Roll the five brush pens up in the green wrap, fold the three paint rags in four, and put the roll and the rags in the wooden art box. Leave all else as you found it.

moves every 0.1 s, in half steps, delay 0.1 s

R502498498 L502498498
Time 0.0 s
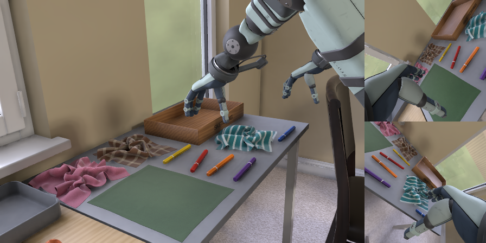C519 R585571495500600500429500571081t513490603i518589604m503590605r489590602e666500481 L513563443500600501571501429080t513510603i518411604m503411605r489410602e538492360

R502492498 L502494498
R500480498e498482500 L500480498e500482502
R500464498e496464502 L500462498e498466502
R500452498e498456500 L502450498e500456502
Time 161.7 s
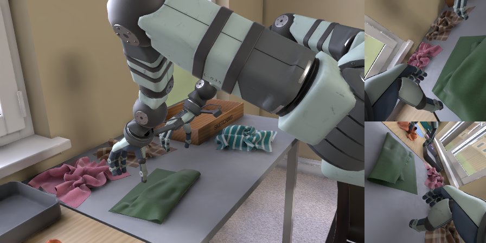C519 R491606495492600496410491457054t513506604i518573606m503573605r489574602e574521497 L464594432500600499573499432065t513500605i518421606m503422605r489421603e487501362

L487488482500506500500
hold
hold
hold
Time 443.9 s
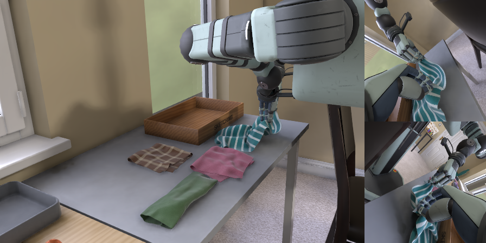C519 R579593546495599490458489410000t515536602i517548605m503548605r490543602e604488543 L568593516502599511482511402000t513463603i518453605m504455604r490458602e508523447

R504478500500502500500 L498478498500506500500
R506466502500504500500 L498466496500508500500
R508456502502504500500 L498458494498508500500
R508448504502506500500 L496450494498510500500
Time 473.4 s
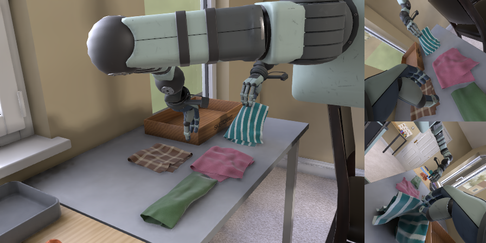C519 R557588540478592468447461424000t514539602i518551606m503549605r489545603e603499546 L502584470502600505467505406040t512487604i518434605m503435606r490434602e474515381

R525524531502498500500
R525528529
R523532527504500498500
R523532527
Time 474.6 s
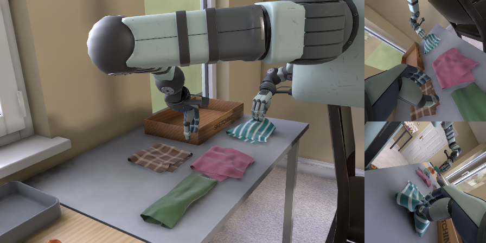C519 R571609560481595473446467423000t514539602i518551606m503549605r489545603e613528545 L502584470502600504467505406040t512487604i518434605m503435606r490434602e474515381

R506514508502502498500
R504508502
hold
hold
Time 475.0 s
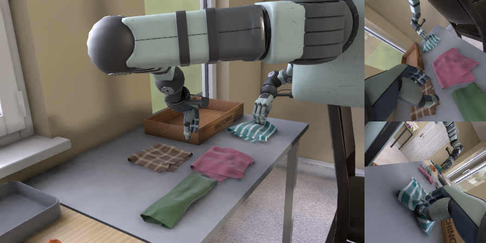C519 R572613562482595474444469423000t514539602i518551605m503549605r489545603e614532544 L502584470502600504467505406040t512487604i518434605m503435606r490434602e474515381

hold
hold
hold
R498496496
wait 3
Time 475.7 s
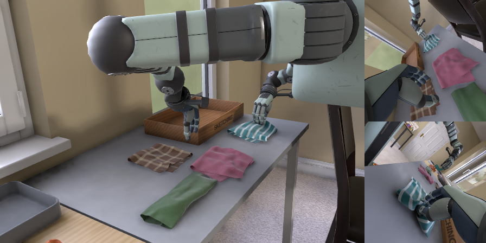C519 R572612562482595475444469423000t514539602i518551605m503549605r489545603e613532544 L502584470502600504467505406040t512487604i518434605m503435606r490434602e474515381

hold
Rt501511495i499487495m500495497r500501499
Rt499500500i500493498m500498499r500503500
Rt499489502i500500499m500502500r500507500
R502496498t499490503i500499500m500501501r500505500
Rt499486502i500504500m500505500r500507500
R502494498502500500500t499494501i500502500m500502500r500502500
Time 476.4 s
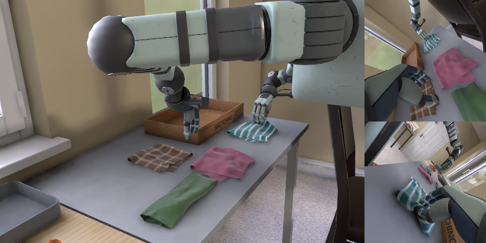C519 R572612562482595474444469423006t513532603i518550605m503550605r489550602e613532544 L502584470502600504467505406040t512487604i518434605m503435606r490434602e474515381

R502494498t500494500i500504500m500504500r500505500
R502494498t500499500i500502500m500501500r500501500
R502494500502500498500t500496500i500505500m500504500r500505500
R502494500t500499500i500502500m500501500r500501500
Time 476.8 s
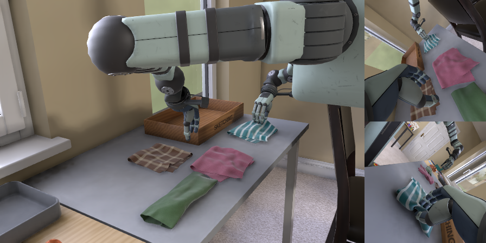C519 R572612562482595475444469423018t513524604i518554605m503554605r489554602e614531545 L502584470502600504467505406040t512487604i518434605m503435606r490434602e474515381

R502490500504500498500t500496500i500504500m500504500r500504500
R504486502506500498500t500499500i500501500m500502500r500501500
R506482506506500496500t500496500i500504500m500505500r500505500
R508480508508502494500t500499500i500501500m500501500r500501500
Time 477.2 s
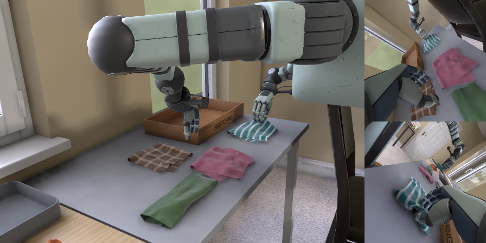C519 R573610563484596478444473422024t512521604i518557605m503557605r489558602e613529545 L502584470502600504467505406040t512487604i518434605m503435606r490434602e474515381

R506476506510502492500t500496500i500504500m500504500r500504500
R506472504510502492500t500498500i500501500m500501500r500501500
R502468498510506494500t500495500i500504500m500504500r500504500
R496464492508508494500t500499500i500501500m500501500r500501500
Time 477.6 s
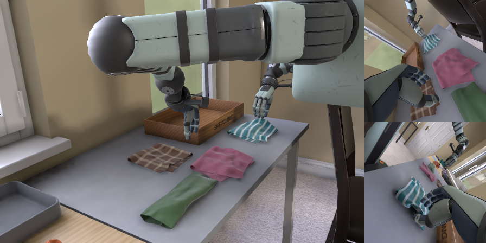C519 R574606566489598485442481421030t512518604i518561605m503561605r489561602e611521547 L502584470502600504467505406040t512487604i518434605m503435606r490434602e474515381

R492458488508512494500t500496500i500504500m500504500r500504500
R490454486508518492500t500499500i500501500m500501500r500501500
R490452486508520492500t500496500i500504500m500504500r500504500
R490456486506520494500t500499500i500501500m500501500r500501500
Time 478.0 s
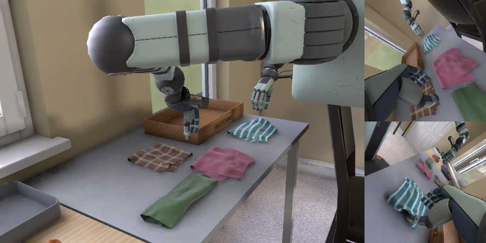C519 R572597564492599492433489426036t512515604i518564605m503564605r489564602e604505547 L502584470502600504467505406040t512487604i518434605m503435606r490434602e474515381

R492464486504516496500t501496500i500504500m500504500r500504500
R494474490504512496500t501494500i500506500m500505500r500506500
R496486494i500505500
R500494496500502498500t500496500
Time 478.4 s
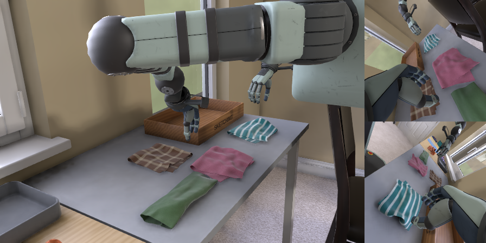C519 R571590562496600497424495435043t513512604i518567605m503568605r489568603e599492544 L502584470502600504467505406040t512487604i518434605m503435606r490434602e474515381

hold
hold
R500498496
B499507500
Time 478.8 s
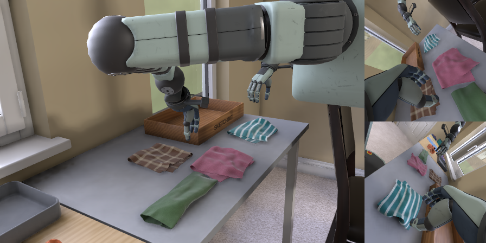C519 R571589562497600497424495436050t513508604i518570605m503570605r489571602e598491544 L502584470502600504467505406040t512487604i518434605m503435606r490434602e474515381

B497522500
B496536499
R496490486502500500500 B495544499
B495543499
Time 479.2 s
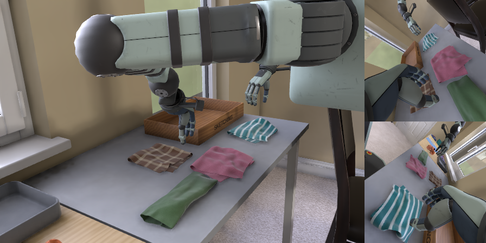C519 R566590553496600496423495436050t513508604i518570605m503570605r489571602e594490536 L497584461502600504467505406040t512487604i518434605m503435606r490434602e470515373

B496534499
B498518500
hold
hold
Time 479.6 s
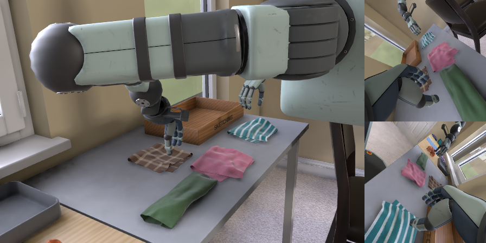C519 R559588540497600497423496436050t513508604i518570605m503570605r489571602e588491523 L490584448502600505467506406040t512487604i518434605m503435606r490434602e463515361

hold
hold
hold
hold
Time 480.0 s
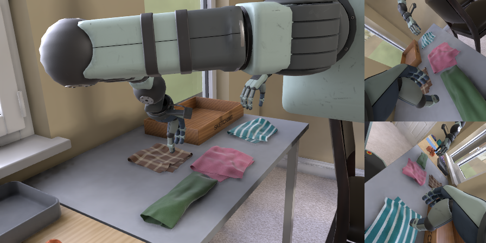C519 R560589542496600497423495436050t513508604i518570605m503570605r489571602e588491524 L492584450502600504467505406040t512487604i518434605m503435606r490434602e464515361

hold
hold
R492498488500506500500t500499500i500502500m500502500r500501500 L496496492
R479494473502512500500i500501500m500501500 L487494482500498500500
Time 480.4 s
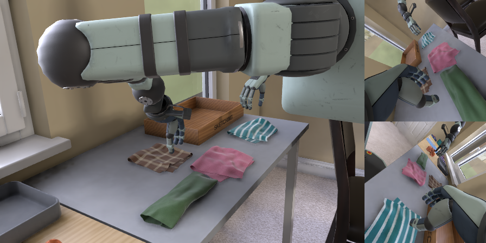C519 R560589542496600497423495436050t513508604i518570605m503570605r489571602e588491523 L491584450502600504467505406040t512487604i518434605m503435606r490434602e464515361

R469492461502518498500t500497500i500503500m500503500r500503500 L481492473500496500500
R463492453502522498500t500499500i500501500m500501500r500501500 L477490469500496500500
R458492447502526498500t500496500i500504500m500504500r500504500 L473488467500496500500
R454494441502530498500t500499500i500501500m500501500r500501500 L473488465500496500500
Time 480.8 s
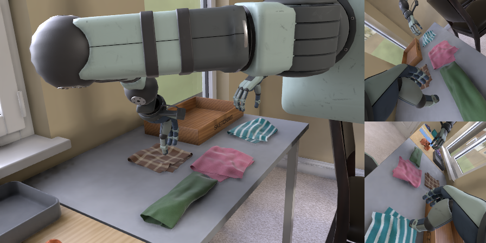C519 R553588533497600498414497448054t513506604i518573605m503572605r489573602e582485520 L487582444502600504470505405040t512487604i518434605m503435606r490434602e464513356

R452494435502530498500t500496500i500504500m500504500r500504500 L471488463498496502500
R450494432502530498500t500499500i500501500m500501500r500501500 L469490461498494502500
R446494432500532498500t500496500i500504500m500504500r500504500 L469492461500494500500
R446496432500532500500t500499500i500501500m500501500r500501500 L469492463500494500500
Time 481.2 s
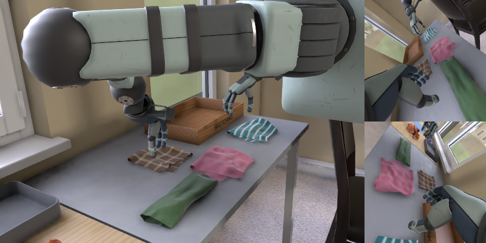C519 R542587519499600500405499469060t513503604i518576605m503575605r489576603e574477514 L480580436501600504473504404040t512487604i518434605m503435606r490434602e466511347

R448496432500528500500t500496500i500504500m500504500r500504500 L471494465498496500500
R452496433500526500500t500499500i500501500m500501500r500501500 L471494469498496500500
R456498435500526500500t500496500i500504500m500504500r500504500 L473496471498496500500e507508474
R458500435500524500500t500499500i500501500m500501500r500501500 L475500471498496500500e507508476
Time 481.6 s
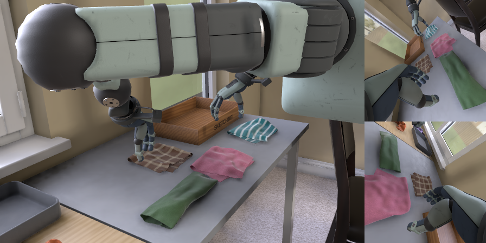C519 R530587502500600500400500493066t513500604i518579605m503579605r489580603e563472505 L473579428501600503477503403040t512487604i518434605m503435606r490434602e469511338

R456502433500524502500t500495500i500504500m500504500r500504500 L475500473498494500500
R456504431500524502500t500499500i500501500m500501500r500501499 L473500475
R456506427500522502500t500496500i500504500m500504500r501504499 L473500475498496502500
R456506425498522502500t500499500i500501500m501502500r501501500 L473502475498494502500
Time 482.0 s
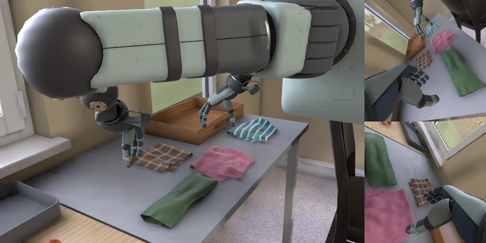C519 R521588487500600500401500511073t512497604i518582605m503582605r489583602e549472491 L467580422500600501480501402040t512487604i518434605m503435606r490434602e471511333

R458508425498522500500t500496500i500503500m501504500r500504500 L475502475498494500500
R462510431500522500500m500503500e447504396 L477502479500496500500
R477506457e483504471 L488500486
Re511504536
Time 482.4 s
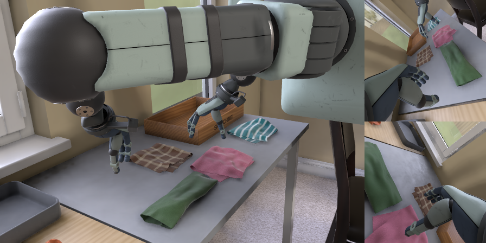C519 R513590473500600501403500524080t512493604i518586605m503585605r489586602e539472473 L461580417500600501484501401040t512487604i518434605m503435606r490434602e472510331

R504500506498502500500e522508563
R506500506e524512565
R504500500e524516561
R500500494t500499500i500501500m500501500r500501500e520520551 L500500496
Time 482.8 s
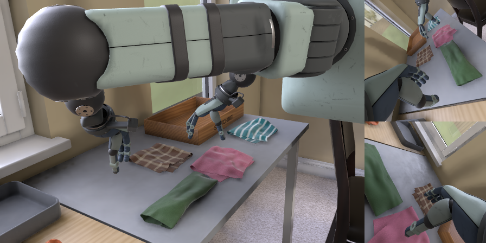C519 R513590474500600500403500525081t512493604i518586605m503586605r489586602e542473483 L462580418500600501483501401040t512487604i518434605m503435606r490434602e472510330

R487504472500508500500e484518492 L492500488498498500500
R470510445500516500500e446518424 L483502483498496500500
R464514431500518500500t500499500i500502500m500502500r500502500e439524404 L479504477
R464514431500518500500t500499500e454534431 L479504475500498500500
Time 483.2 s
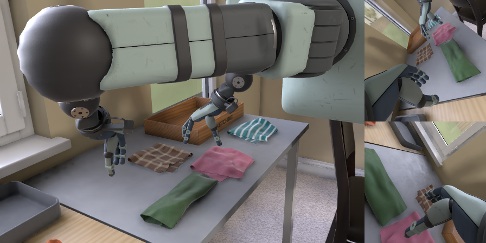C519 R509591466500600500405500532081t512492604i518587605m503587605r489587602e539477481 L459581415500600500485500401040t512487604i518434605m503435606r490434602e473511329

R468516439500516500500t500498499i500502499m500503500r500502500e465546465 L483504479
R470516449500514500500e471554481 L488504484498498502500
R470524451500514502500e472564485 L487508482
R470532447500514502500e471578481 L487512478500500500500
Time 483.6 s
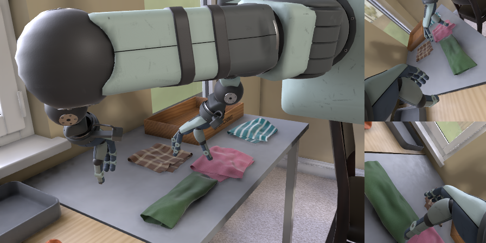C519 R501595453500600500410500543081t512489603i518586605m503590605r489590602e531486471 L455582410500600500486500401040t512487604i518434605m503435606r490434602e474511327

R470536447500512500500e478578485 L487514478
R472536451500510500500e481580483 L487516480
R481532463502508500500e488570484 L492514486
R489524476500506502500e494546486 L496510490
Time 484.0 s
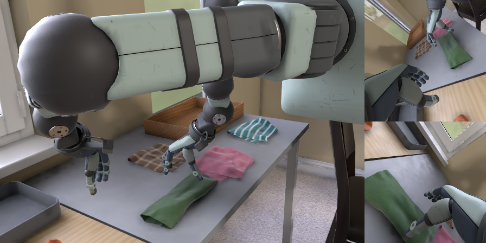C519 R495603441501600500414501551081t512489603i518585605m503590605r489590602e526503467 L451586405500600500486500401040t512487604i518434605m503435606r490434602e475512325

R496512488e498522492
R500504496e498508496
R502500500500500500500
L502498500
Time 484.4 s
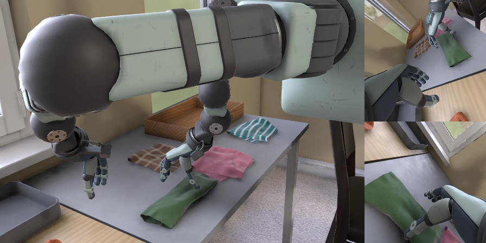C519 R493606439500600500415500553081t512489603i518585605m503590605r489590602e525509465 L451587405500600500486500401040t512487604i518434605m503435606r490434602e475512325

hold
R502502500
R502508500e502518508
R504516500e502528510
R504518502e502528510
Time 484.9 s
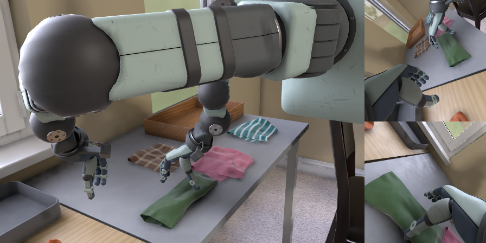C519 R493607439500600500415500553081t512489603i518586605m503590605r489590602e525511466 L451587404500600500486500401040t512487604i518434605m503435606r490434602e475512325

R502520502
R502520500
R502518500
R504518500e504526504
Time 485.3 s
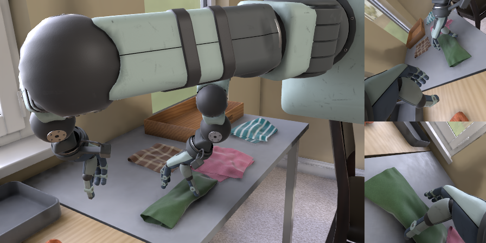C519 R493611439500600500415500553081t512489603i518586605m503590605r489590602e525516467 L451587405500600500486500401040t512487604i518434605m503435606r490434602e475512325

R504518500e506532508
R502518502502500502500e504530508
R502514502e502518500
R504510500
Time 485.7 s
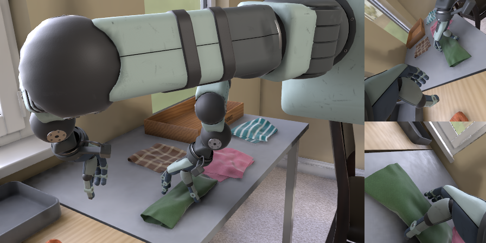C519 R493615439500600500415500553081t512489603i518586605m503590605r489590602e526521468 L451587405500600500486500401040t512487604i518434605m503435606r490434602e475512325

hold
hold
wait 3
R504500502
R504500504
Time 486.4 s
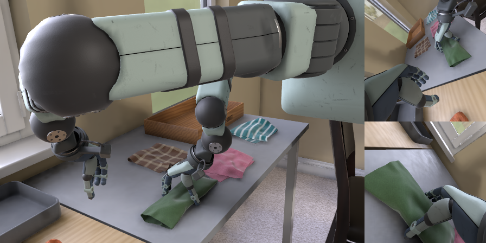C519 R494617439499600501415499553081t512489603i518586605m503590605r489590602e526523467 L451587405500600500486500401040t512487604i518434605m503435606r490434602e475512325

hold
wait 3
R502500500
hold
R504502500
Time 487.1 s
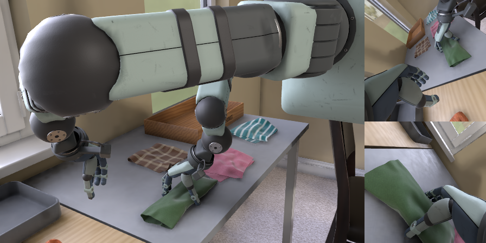C519 R494617439499600501415499553081t512489603i518587605m503590605r489590602e526523468 L451587404500600500486500401040t512487604i518434605m503435606r490434602e475512325

hold
R502502500
R502502500
Rm501499500
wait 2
Rt500502501i499500500r500498500
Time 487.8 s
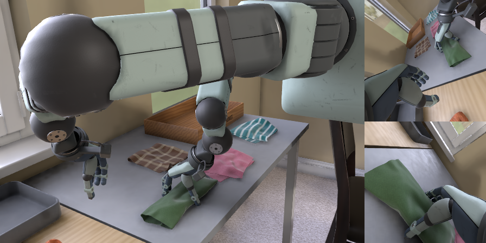C519 R494618439499600501415499553081t512489603i518587605m503590605r489590602e526523467 L451587405500600500486500401040t512487604i518434605m503435606r490434602e475512325

R502500500m500497500
R500500500t500504501i500498500m500496500r500497500
R500500502t500506502i500498501m500497501r500495500
R500500502t501514503i500493502m500495501r500495500
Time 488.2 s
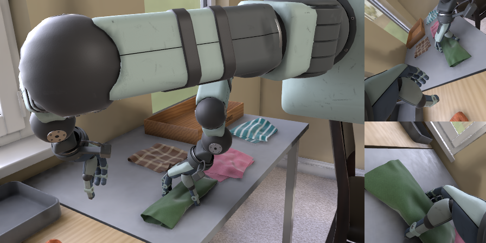C519 R493617439499600501415499553081t512491604i517586605m503588604r489587602e526523467 L451587404500600500486500401040t512487604i518434605m503435606r490434602e475512325

R500502502t501521503i500489502m500492501r500494500
R500502502t501520503
R500502504i500493501
R498502506t501515501i500496500m500497500r500498500
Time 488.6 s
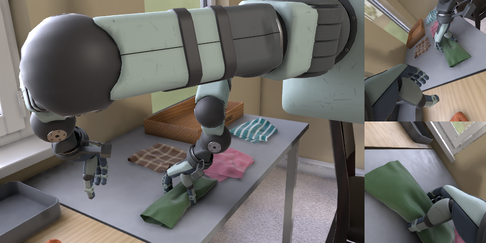C519 R493617439500600500415500553064t512502606i517576607m503581606r489580602e526522468 L451587404500600500486500401040t512487604i518434605m503435606r490434602e475512325

Rt501513500i500496500
R498502504
R498500504t501513500m500499500r500499500
Ri500495500m500498500r500498500
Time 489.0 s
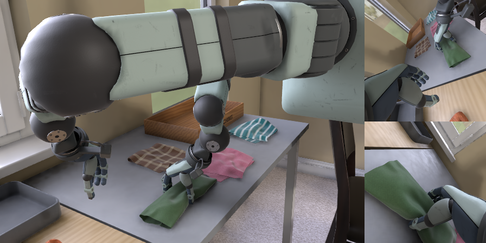C519 R493617440500600500415500553060t512505606i518576607m503579605r489579602e526522468 L451587404500600500486500401040t512487604i518434605m503435606r490434602e475512325

R500500504t501511499
R500500504t501511499m500498500r500498500
Rt500508499i500496500m500498500r500497500
R498500502t500508498i500494499m500495500r500495500
